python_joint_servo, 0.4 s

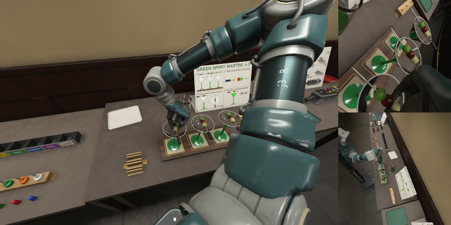R joints -32 134 21 124 117 -84 154, 346 -266 1009, -14 30 -94, -42 -88 -21, 6, tips 16 33 124, 16 62 125, 7 45 63, -10 43 55, -22 42 50. Torso joints 696. Base. Head -38 46. Camera 117 -54 1419, 55 -43 -72, -61 -79 0
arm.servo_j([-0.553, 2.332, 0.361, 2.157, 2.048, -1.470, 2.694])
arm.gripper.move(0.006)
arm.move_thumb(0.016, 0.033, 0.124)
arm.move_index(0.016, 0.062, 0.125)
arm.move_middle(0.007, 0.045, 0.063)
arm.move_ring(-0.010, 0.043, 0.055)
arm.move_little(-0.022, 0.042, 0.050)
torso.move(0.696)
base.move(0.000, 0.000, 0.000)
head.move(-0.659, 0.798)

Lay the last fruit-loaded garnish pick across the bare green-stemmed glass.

arm.servo_j([-0.570, 2.333, 0.356, 2.160, 2.034, -1.452, 2.701])
arm.gripper.move(0.000)
arm.move_thumb(0.016, 0.042, 0.122)
arm.move_index(0.017, 0.054, 0.123)
arm.move_ring(-0.010, 0.043, 0.056)
arm.move_little(-0.021, 0.041, 0.051)
head.move(-0.656, 0.799)
